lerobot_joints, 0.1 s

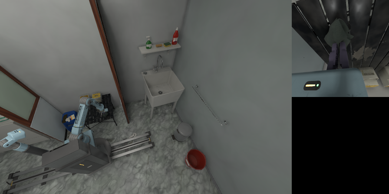R joints 39 56 -2 110 2 17 -41, 421 -312 512, 0 0 -100, 18 98 0, 6. Torso joints 297. Base. Camera -623 -508 2057, 53 -28 -80, -46 -89 0
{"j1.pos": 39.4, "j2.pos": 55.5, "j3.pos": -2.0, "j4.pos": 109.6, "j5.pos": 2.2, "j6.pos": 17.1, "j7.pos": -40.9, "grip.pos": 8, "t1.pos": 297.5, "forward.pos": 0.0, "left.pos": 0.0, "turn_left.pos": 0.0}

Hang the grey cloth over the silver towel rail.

{"j1.pos": 39.5, "j2.pos": 55.9, "j3.pos": -1.9, "j4.pos": 109.5, "j5.pos": 2.1, "j6.pos": 16.8, "j7.pos": -40.6, "grip.pos": 0, "t1.pos": 323.6, "forward.pos": 0.1, "left.pos": 0.2, "turn_left.pos": 0.0}
